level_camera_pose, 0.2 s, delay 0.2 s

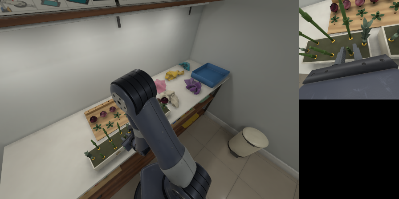R -157 675 309, -58 65 49, 64 0 77, 25. Base. Camera 774, 0 72 69, 100 0 0
R461669327442565549564500577025 B500500500

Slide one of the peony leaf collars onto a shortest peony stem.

R462664326442565549564500577027
